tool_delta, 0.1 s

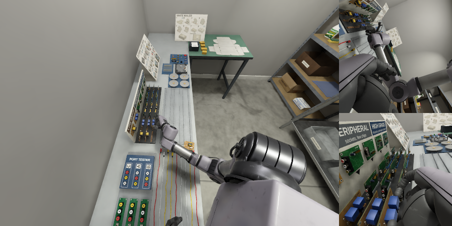R -119 760 402, -68 72 13, 14 -5 99, 24, tips 15 20 109, 23 74 109, 5 45 62, -12 43 56, -28 40 51. L 51 570 -166, 92 -22 32, 28 -19 -94, 96, tips 15 12 123, 26 -105 124, 5 -106 125, -16 -106 122, -40 -102 103. Base. Head -57 57. Camera 805, 0 84 54, 100 0 0

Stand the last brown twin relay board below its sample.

R497500504503499503485t502509498i499492498m500500500r500500500l500500500 L500500500t500500500 B500500500
